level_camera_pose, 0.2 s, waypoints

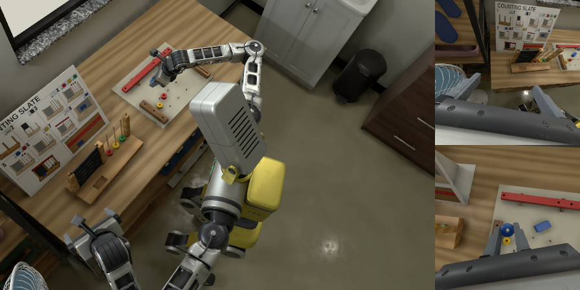R -27 1282 918, -44 89 10, 23 0 97, 26. L -160 1046 253, -41 77 49, 77 0 64, 110. Base. Camera 2232, 17 88 44, 98 -18 0
R493821479456589510523500597026 L460762313459577549577500564110 B500500500

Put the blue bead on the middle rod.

R482811464455589497494500600023 L460762314
